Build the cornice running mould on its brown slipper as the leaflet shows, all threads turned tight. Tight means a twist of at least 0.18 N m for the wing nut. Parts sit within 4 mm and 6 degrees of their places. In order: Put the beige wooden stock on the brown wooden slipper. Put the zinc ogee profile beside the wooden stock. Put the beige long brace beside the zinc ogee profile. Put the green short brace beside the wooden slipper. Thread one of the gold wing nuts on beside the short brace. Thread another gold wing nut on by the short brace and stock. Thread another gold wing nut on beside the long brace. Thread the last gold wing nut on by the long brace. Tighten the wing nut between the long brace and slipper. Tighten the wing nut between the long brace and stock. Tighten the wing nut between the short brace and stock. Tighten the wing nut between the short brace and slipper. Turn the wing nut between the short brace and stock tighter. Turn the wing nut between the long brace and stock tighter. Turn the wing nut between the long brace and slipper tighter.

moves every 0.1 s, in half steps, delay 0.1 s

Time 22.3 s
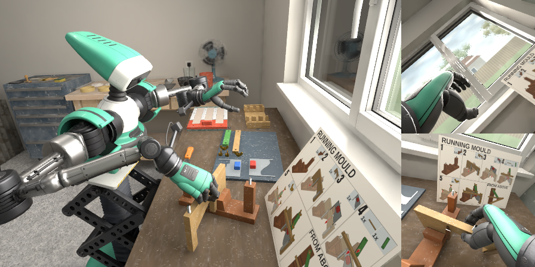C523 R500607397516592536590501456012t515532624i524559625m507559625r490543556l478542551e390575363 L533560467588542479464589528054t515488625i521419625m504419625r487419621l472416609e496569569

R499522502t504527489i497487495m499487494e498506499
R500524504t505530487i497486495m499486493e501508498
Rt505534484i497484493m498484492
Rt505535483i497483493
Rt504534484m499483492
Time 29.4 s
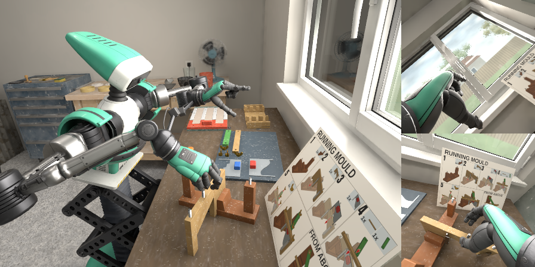C523 R500596398517593531590498457036t515521624i524572625m506572626r490541566l478539560e393575363 L533560467588542479464589528072t515512623i515394624m506456575r490460570l479462563e496569569

Lr500500498
R500496500 Lt500491502i500503501r500500499
R502480496498498499500 L502504501505504504500t500486502i500508502
R503464493498496499500 L504508502512506508500t500484501i500511501
R502458490499494497500 L506516505519508511500t500488500i500512501
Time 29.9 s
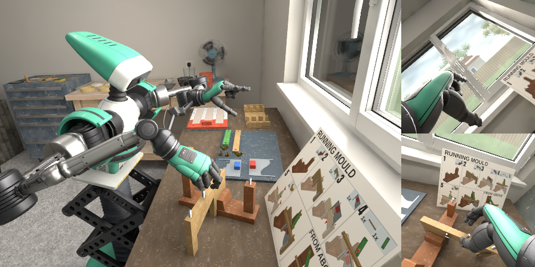C523 R500594397517594531591498458036t515521624i524572625m506572626r490541566l478539560e393575363 L533561467588543479463588530063t515505624i515398625m506456575r490460567l479461560e496569569

R499458488499494497500 L507522503526512514500t500490500i500511500
R495460487499494497500 L509526504527516517500t500494500i500511500e484484530
R494462489499494497500 L511528505527516517500t500493500i500503500m500500499l500500499
R494466489499494497500 L510530507526516519500t501482498i501513500m500500497r500500497l500500498
R496470489499494497500 L510532507526518519500t500499500i500502500m500501500r500500499l501500500
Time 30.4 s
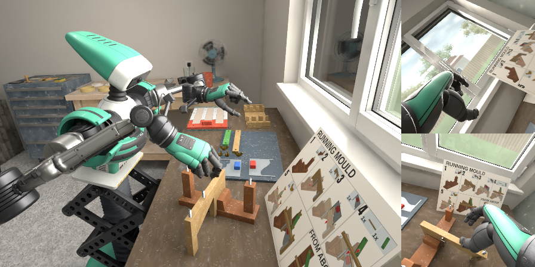C523 R499583394517594531593495463036t515521624i524572625m506572626r490541566l478539560e394574363 L536567468579558481458574552038t515489625i515415626m506456575r490460566l479461560e493566575

R496470489499494497500 L513532506526520519500t500492499i500512499m500500499r500500499l500500499
R495472491499494497500 L513534506525520518500t500509500i499496499m500500501r500500501l500500501
R493472490501494498500 L511534505524522520500t500506500r500500501
R493474490501494498500 L513534506524522520500m500500501
R496474489499494497500 L513534506522522519500i500498500
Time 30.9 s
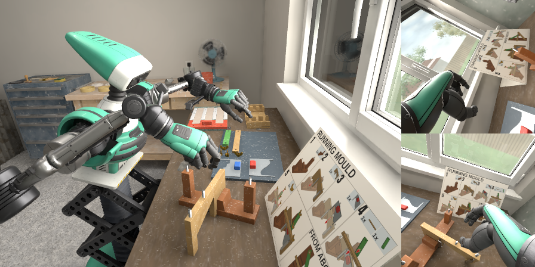C523 R498575391518593532595493468036t515521624i524572625m506572626r490541566l478539560e395573362 L538578469563576485459549577034t515487624i515419625m506456574r490460566l479461559e490563580

R496474489 L513536506519524520500e496490505
R495474491498496499500 L515538507519524520500e498488499
R495476491498494499500 L515536507519524520500
R495476491499494497500 L513536506519526520500
R493478490499496497500 L513540506517526521500
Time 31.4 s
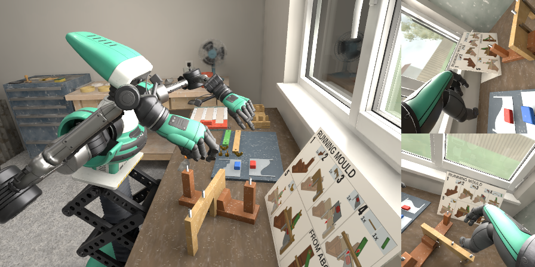C523 R497569389518593531596491473036t515521624i524572625m506572626r490541566l478539560e396573362 L541587471547587489469529591036t515489624i515418625m506456574r490460566l478461560e490561580

R495478491499496497500 L513540506515526520500
R494478493501496498500 L515540507514526522500
R494478493501496498500 L515542507514528522500
R495478491499496497500 L515542505512528521500
R495480491498494499500 L515544505512528521500
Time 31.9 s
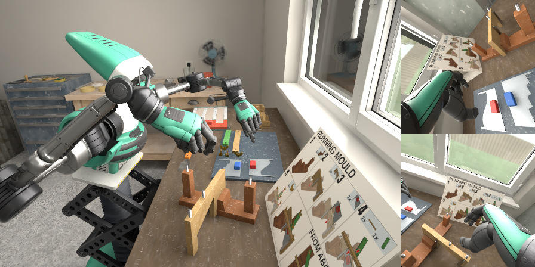C523 R495563387518593532597489476036t515521624i524572625m506572626r490541566l478539560e396572362 L544599473527596493488510599036t515489624i515418625m506456574r490460566l478461560e494566574

R494480493498494499500 L515546507510528520500
R496480494501496498500 L515546507510528522500e519520454
R496482494499496497500 L513544506508526521500e518518451
R496486494 L509538504506522516500e512518459
R495488496 L507530503504516511500
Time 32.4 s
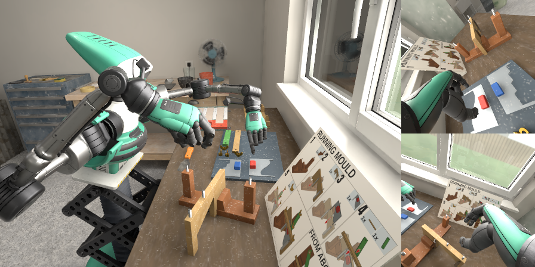C523 R494558385519593532597487481036t515521624i524572625m506572626r490541566l478539560e398572362 L548611474507600498513501599036t515489624i515418625m506456574r490460566l478461560e498572563

L504516502
hold
R500500500 L500500500500500500500
hold
hold
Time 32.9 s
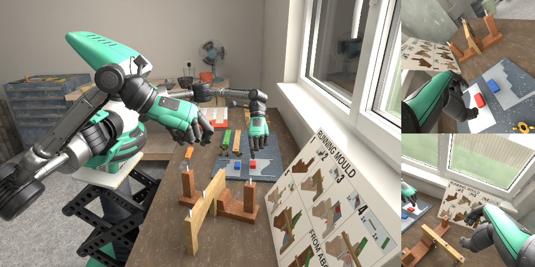C523 R494557384519593532597487481036t515521624i524572625m506572626r490541566l478539560e398571362 L548615475502600499520500598036t515489624i515418625m506456574r490460566l478461560e500574559

L500518500499500502500
L500538500
L500548500499500502500
L500546500499500502500
L500542500
